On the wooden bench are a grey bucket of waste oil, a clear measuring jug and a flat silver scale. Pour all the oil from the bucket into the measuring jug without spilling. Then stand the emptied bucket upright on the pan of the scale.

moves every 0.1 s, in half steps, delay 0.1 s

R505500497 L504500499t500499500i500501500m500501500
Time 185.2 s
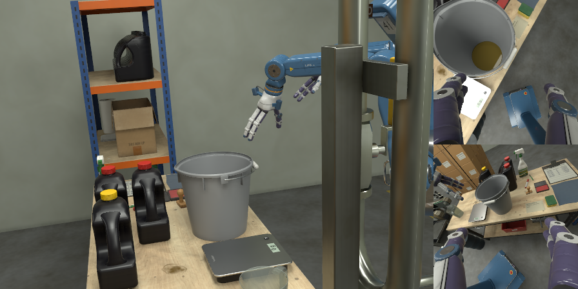C515 R586577723431561460474531591126t500425646i512574647m488574647e697541696 L533591637480593532577495564126t500575645i512426647m488426647e619537573

R498494502496500501500 L498500502498504502500t500488500i500512500m500512500
R489494505490496503500 L486508510493512503500i500512500m500512500
R476494511479492503500 L475522519487524506500t500490500i500511500m500511500
R463492517471490506500 L468534528480534511500t500493500i500511500m500511500
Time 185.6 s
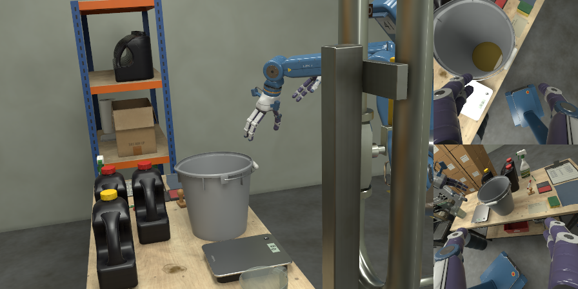C515 R584576723432558456472535589126t500425646i512574647m488574647e695542698 L532592638481593530581498559109t500564646i512437647m488437647e618538575

R455492520467488507500 L474544527477542519500t500494500i500511500m500511500
R455492518465486507500 L487550520476548525500t500494500i500511500m500511500
R460490512465486507500 L501548510480550527500t500494500i500511500m500511500
R464488511467488507500 L507540505482544526500t500493500i500511500m500511500
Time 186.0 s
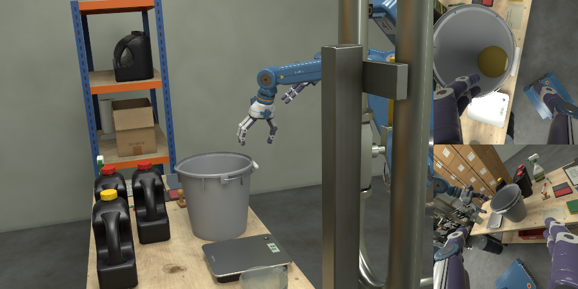C515 R574574727435543437463553576126t500425646i512574647m488574647e680549706 L526602643476595521594517530089t500556646i512450647m488450647e614540584

R469490508471490508500 L508534501487534520500t500492500i500511500m500511500
R475496504477492507500 L503530505490524515500t500491500i500512500m500512500
R488498500485496504500 L500520502495514507500t500491500i500505500m500505500
L502508500t500491500i500505500m500505500
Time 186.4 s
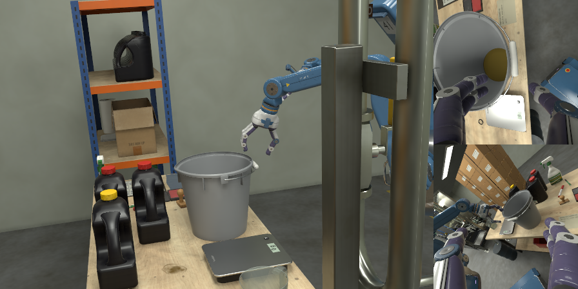C515 R567572729439528426455565562126t500425646i512574647m488574647e666560713 L526610645468593519595532506066t500547646i512464647m488464647e617540587

R507498493 Lt500491500
Lt500500499
Lt500491498i500509498m500509498
Lt500495500i500501500m500501500
